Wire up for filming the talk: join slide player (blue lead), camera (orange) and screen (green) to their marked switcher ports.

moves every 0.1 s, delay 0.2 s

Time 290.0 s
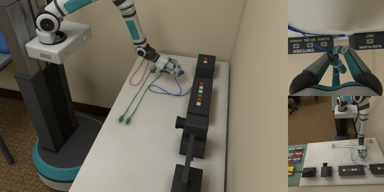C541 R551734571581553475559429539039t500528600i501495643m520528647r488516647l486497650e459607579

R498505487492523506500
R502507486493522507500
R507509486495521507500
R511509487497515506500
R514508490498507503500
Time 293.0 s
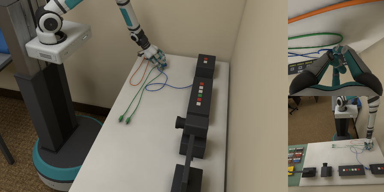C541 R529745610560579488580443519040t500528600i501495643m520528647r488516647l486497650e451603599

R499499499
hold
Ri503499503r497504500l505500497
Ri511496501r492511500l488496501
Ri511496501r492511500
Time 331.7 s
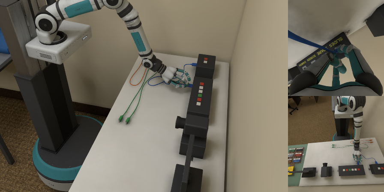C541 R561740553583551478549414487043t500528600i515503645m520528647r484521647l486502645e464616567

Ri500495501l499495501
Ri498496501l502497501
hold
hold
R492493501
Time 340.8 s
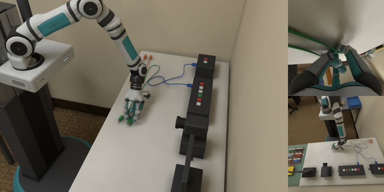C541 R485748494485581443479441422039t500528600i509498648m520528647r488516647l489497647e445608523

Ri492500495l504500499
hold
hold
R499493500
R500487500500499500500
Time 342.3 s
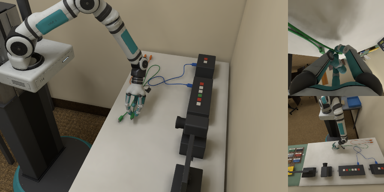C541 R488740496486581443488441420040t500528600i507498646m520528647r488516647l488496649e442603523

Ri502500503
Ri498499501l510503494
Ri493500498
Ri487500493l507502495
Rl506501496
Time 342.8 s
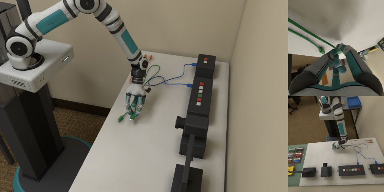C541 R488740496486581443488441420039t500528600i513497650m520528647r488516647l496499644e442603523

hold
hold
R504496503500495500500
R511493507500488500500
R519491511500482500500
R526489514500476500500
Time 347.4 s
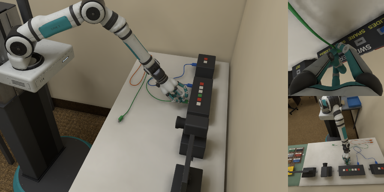C541 R552740519565574482573433486039t500528600i512493650m520528647r488516647l497496643e447613522

R505498496510500488500i488507493l505506496
R506498496511501488500l505507496
R507497496512501489500
R509496496511501488500
R511496495510502487500
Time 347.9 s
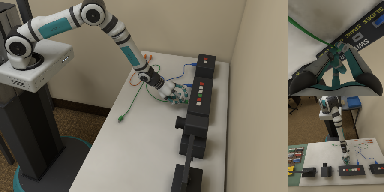C541 R552740518577563491560424476039t500528600i513490650m520528647r488516647l498494643e448615519

R513496495506502489500
R515494495502501492500
R515493496
R513495496
R510496498
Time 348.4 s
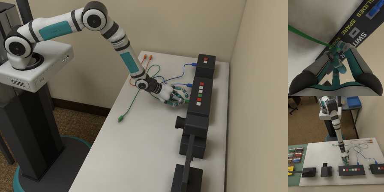C541 R553740517586552497547419464039t500528600i514489650m520528647r488516647l499493641e450619516

R504497499
R499497501
R496498501
R496498501
Ri487504493l505501497
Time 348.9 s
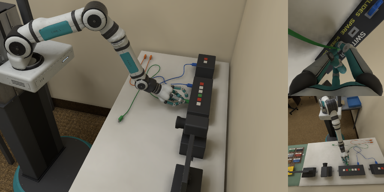C541 R553740518586550497546419464039t500528600i514492650m520528647r488516647l499497641e450619516

Ri488503494l506499497
Rl506498497
hold
Ri489503494
R498499500
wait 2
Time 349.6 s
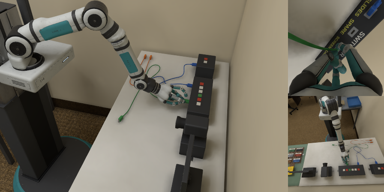C541 R552740518587549497545418464039t500528600i513494650m520528647r488516647l497500642e450618517

R497499500
hold
R498499500
Ri504499500m492489500r492511499l487496502
Ri506498500l489496501
Ri508498501m493490500r493510500l489496501
Ri504499500l486495503
Ri501501499l491497504
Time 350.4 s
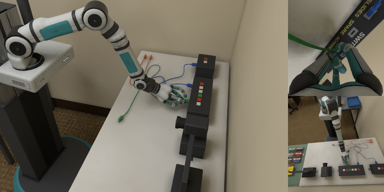C541 R552740518587550497545418464039t500528600i515494649m515521647r483523646l490498643e450619517

Ri500501498l496498503
Ri500501498
Ri501500498
Ri501500499l501500500
hold
hold
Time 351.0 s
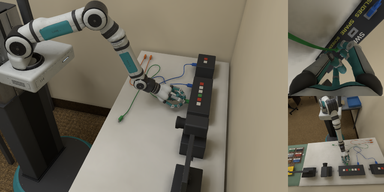C541 R552740518587549497545418464039t500528600i519494647m512516647r480528647l480494647e450619517

hold
hold
hold
R499498499
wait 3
R491493500
R482487500500501500500
R473481500500506501500
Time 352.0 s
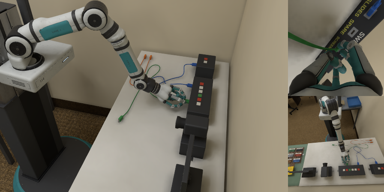C541 R552740518587549497545418464039t500528600i519494647m512516647r480528647l480494647e450618517

R466481499499511503500
R466484497499517504500
R468488494499522506500
R468492493499524507500
R467493492500525507500
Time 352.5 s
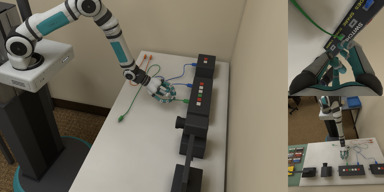C541 R536731517582553480541420456039t500528600i519494647m512516647r480528647l480494647e444606522

R467494492500526507500
R466495492501527507500
R465497491502527507500
R463498490502528508500
R462498490503529508500
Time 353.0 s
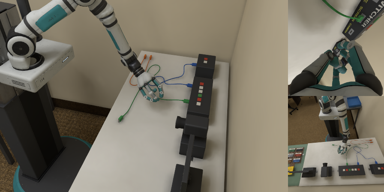C541 R518729511557563447526425439039t500528600i519494647m512516647r480528647l480494647e438599531

R462499490505530508500
R461501489505530507500
R462502488506530506500
R462504487507530506500
R462506487507529506500
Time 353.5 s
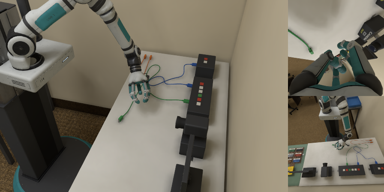C541 R496729505515572433500432427039t500528600i519494647m512516647r480528647l480494647e436596533

R464508488507527504500
R469509489506523503500
R475510491505519502500
R484512495503512501500
R493512497
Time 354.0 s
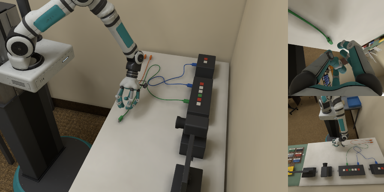C541 R477733500478580444469440426039t500528600i519494647m512516647r480528647l480494647e438596525

R498508499
hold
hold
hold
R499512498501501500500
R499525497
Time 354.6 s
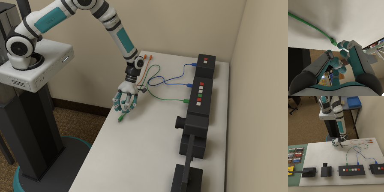C541 R474738499474581447464441428039t500528600i519494647m512516647r480528647l480494647e440599524

R500524498
R499515499500500500500
R498507500
R497502501
R495499502
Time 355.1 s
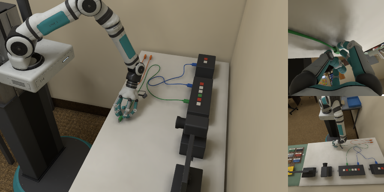C541 R475747498473581448463441428039t500528600i519494647m512516647r480528647l480494647e444606523

R494499502
R496499501
hold
hold
Rl511503500
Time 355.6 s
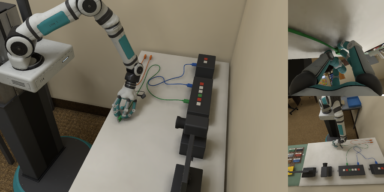C541 R473748499473581448463441428039t500528600i519494647m512516647r480528647l480494647e444606524

hold
Rl508503500
hold
hold
hold
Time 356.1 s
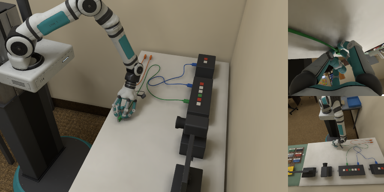C541 R473748499473581448463441428039t500528600i519494647m512516647r480528647l489497647e444606524

hold
hold
hold
R496499501500505500500
R494499501500510500500
R494499501500511500500
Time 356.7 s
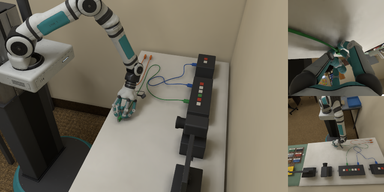C541 R473748499473581448463441428039t500528600i519494647m512516647r480528647l490497647e444606524

R495500501500509500500
hold
R498499500
Ri501499500
hold
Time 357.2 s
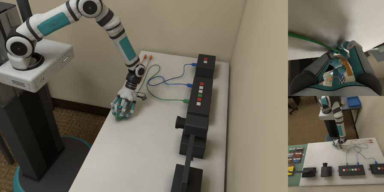C541 R471748500465581452453441434039t500528600i519494647m512516647r480528647l490497647e445607523

Ri490503500l502500500
Ri488504499
Ri488503499
Ri485505495
Ri484505493l503501498
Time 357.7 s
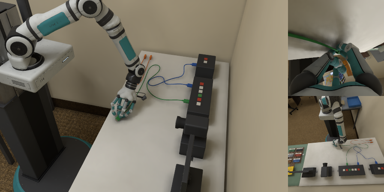C541 R471748500465581452453441434039t500528600i512496647m512516647r480528647l491497647e445607523

Ri484505492l506501497
Rl511500494
Rl516500491
Rl520499488
Rl524499486
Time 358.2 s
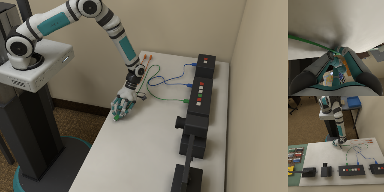C541 R471748500465581452453441434039t500528600i505500647m512516647r480528647l487498649e445607523

hold
hold
hold
Ri500497498l506501498
Ri503495499l508502496
